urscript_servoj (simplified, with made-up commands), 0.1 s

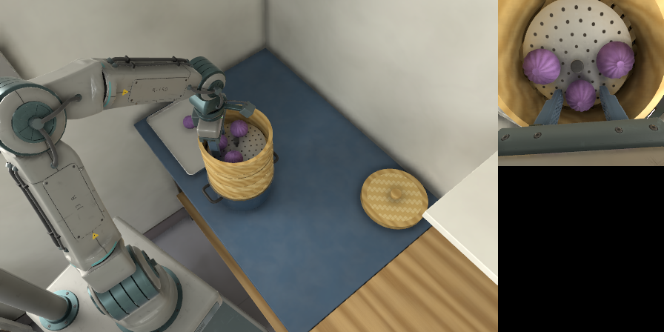R joints -72 21 -71 120 24 55 49, 446 78 228, 1 0 -100, -88 -48 0, 54. Torso joints 541. Camera 67 -350 1042, 38 34 -86, 59 -81 -5
servoj([-1.2506, 0.3639, -1.2349, 2.0933, 0.4174, 0.9585, 0.8624])
rq_move(130)
set_torso([0.541])

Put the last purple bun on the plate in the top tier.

servoj([-1.2792, 0.3433, -1.2615, 2.0793, 0.3906, 0.9819, 0.8855])
